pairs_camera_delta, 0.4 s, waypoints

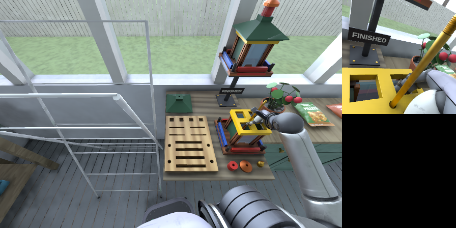R 376 31 593, -28 37 89, 70 -55 45, 39, tips 13 15 104, 20 66 105, 6 65 105, -8 37 46. Base. Head -15 51. Camera 1440, 0 -63 -78

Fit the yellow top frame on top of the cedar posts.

position x=+0 y=+1 z=+0 rotation rx=+0.1 ry=+0.0 rz=+0.0 grip=+9 thumb thumb_x=+0 thumb_y=-5 thumb_z=+0 index index_x=+0 index_y=+5 index_z=+0 middle middle_x=+0 middle_y=+5 middle_z=+0 ring ring_x=+0 ring_y=+0 ring_z=+0 | base forward=+0 left=+0 turn_left=+0.0
